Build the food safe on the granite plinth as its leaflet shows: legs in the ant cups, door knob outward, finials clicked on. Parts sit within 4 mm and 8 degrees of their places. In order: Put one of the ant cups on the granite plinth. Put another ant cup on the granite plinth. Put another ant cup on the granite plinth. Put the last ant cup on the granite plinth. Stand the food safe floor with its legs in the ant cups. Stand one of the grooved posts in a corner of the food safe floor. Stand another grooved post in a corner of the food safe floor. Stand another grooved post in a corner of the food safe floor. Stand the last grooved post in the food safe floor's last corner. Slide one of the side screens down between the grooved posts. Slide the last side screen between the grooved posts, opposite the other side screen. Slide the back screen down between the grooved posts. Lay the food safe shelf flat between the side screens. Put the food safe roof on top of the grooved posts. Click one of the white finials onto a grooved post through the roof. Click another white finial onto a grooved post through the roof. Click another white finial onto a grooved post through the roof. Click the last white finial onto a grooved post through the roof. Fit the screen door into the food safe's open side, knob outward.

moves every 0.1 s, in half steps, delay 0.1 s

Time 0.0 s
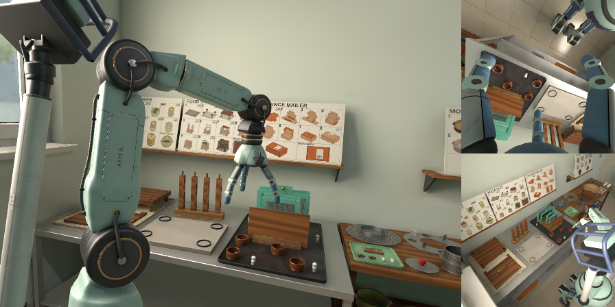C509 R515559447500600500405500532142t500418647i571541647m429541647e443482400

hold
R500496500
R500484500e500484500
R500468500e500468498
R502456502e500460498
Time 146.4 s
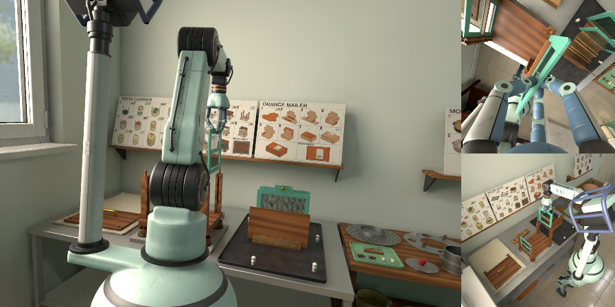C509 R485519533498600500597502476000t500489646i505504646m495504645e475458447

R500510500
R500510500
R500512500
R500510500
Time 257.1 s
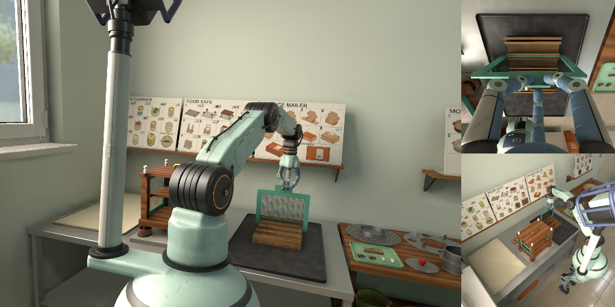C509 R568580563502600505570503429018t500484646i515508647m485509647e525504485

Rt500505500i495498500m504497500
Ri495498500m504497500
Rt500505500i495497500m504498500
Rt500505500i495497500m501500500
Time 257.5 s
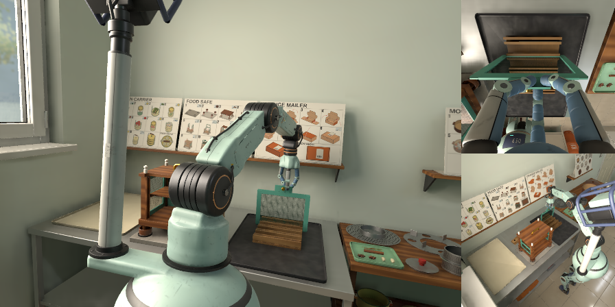C509 R568580563502600505570503429009t500488647i510506647m488506647e525504485

Rt500505500i499500500
Rt500506499
Rt500504498i494497497m507496497
Rt500511493i484491490m517490490
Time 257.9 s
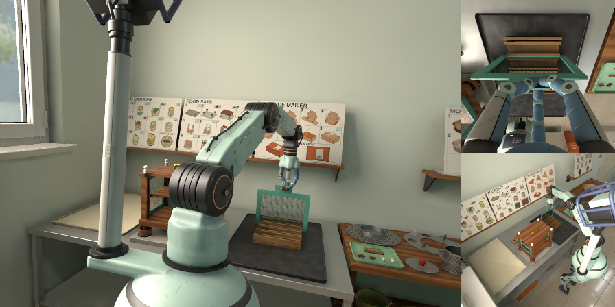C509 R568580563502600505570503429005t500493647i509505647m488507648e525504485

Rt500517488i476486482m526485482
Rt500520487i474486480m528484479
hold
Ri476487481
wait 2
R500486500
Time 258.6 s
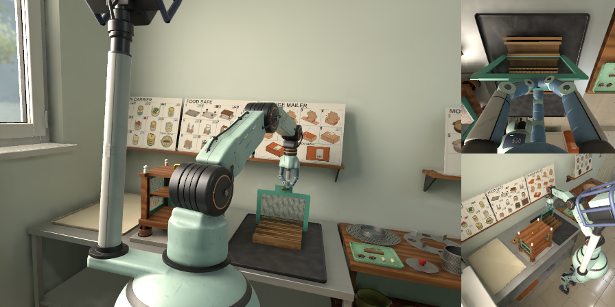C509 R568580563502600505570503429000t500494646i505503645m490507647e525504485

R498472500
R498466498
R498464498
R494452494
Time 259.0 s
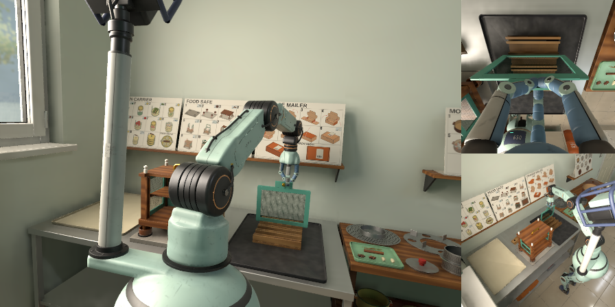C509 R568573562502600505570503429000t500494645i505502645m490507647e524502484

R485436485
R465422470
R450410460
R442406453498500500500
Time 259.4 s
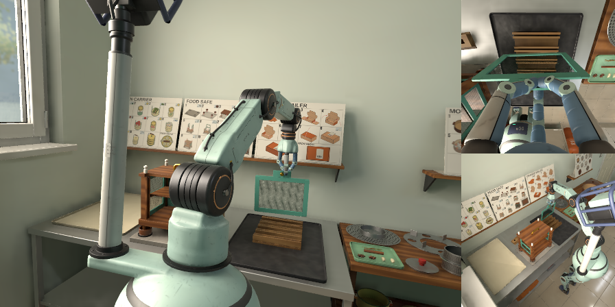C509 R561556557502600506570503429000t500494645i505502645m490507647e519488477

R442406453
R444406455
R444406453498500502500
R444406453496498502500
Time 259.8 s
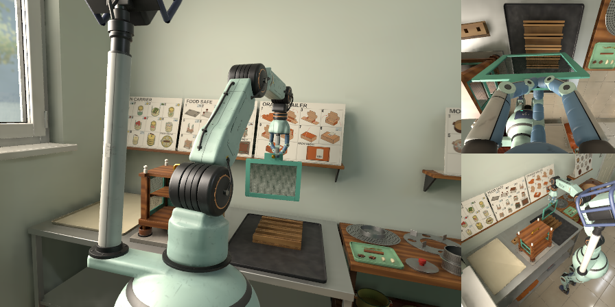C509 R548536546502600505570502429000t500494645i505502645m490507647e509473465

R444406453
R444406455
R442406453
R436412455496500502500
